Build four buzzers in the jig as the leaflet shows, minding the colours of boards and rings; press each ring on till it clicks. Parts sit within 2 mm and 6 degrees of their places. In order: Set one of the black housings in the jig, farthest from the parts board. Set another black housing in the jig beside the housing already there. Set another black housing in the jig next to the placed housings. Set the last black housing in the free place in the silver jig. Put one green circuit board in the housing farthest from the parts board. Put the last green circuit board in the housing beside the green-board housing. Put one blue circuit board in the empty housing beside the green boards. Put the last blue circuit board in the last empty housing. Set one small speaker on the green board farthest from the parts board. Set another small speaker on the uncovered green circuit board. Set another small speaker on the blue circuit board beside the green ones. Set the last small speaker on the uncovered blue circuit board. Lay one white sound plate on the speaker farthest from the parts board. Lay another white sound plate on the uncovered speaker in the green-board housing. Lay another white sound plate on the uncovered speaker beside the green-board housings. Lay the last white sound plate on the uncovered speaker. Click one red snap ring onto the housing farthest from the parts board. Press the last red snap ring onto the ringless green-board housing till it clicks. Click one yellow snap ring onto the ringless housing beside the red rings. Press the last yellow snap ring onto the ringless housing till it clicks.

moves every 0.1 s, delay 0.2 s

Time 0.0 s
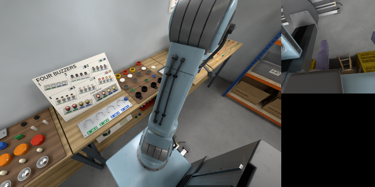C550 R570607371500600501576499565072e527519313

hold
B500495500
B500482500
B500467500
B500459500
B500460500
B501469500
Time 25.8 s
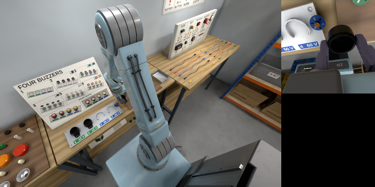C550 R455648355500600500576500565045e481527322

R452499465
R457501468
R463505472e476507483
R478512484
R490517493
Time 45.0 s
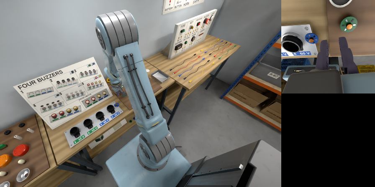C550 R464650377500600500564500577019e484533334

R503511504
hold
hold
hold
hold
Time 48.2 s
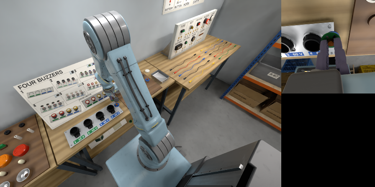C550 R446649359500600501568500574010e474531323

R455498453499504500500
R455498453499504500500
R454498452500503500500
R454498451500503500500
R456498453500503500500
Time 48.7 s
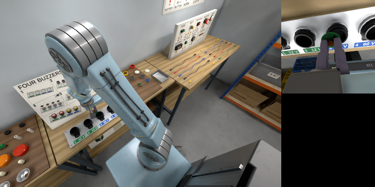C550 R418648330500600500573500569010e462532306

R460500457500503500500
R465504464500503500500
R478512478
R491518490
R498513498
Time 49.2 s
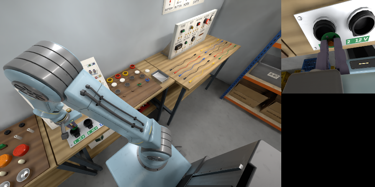C550 R401651312500600501576499565010e451537294

hold
hold
R500500500
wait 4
R500501501
R500502501
R500503500
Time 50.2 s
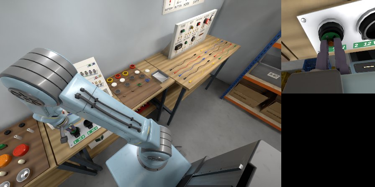C550 R401653311500600500576500565010e449539294

R500503500
R500504500
R500504500
R500504500
R500504500
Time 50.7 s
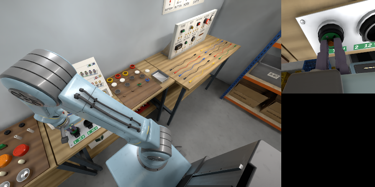C550 R401655311500600500576500565010e448540294

R501505500
R501505500
R500506500
R499506500
R499505500
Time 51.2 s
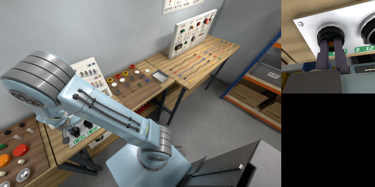C550 R401658311500600500576500565010e446541295

R500504500
hold
hold
hold
hold
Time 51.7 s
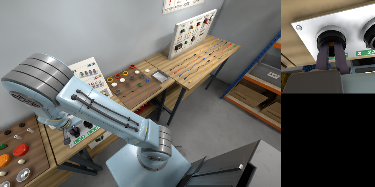C550 R401660311500600500576500565010e445542295

R499500499500500500510
R499500499500500500503
hold
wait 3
R500489500
R501477501
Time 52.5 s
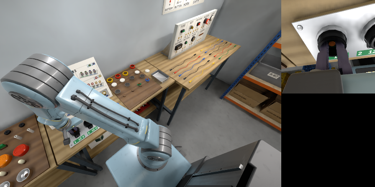C550 R400660311500600500576500565013e445542295

R505468505
R510469512
R521480524498499499500
R532494535496498497505
R538501543496498496500
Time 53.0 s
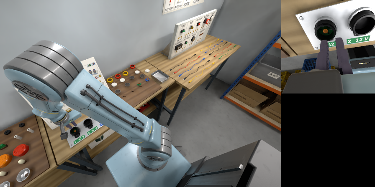C550 R407646319501600499575500566013e455534297

R541502545496498497500
R541502545496497497500
R541502546496497497500
R541502546496498497500e513502527
R540503545496498497500
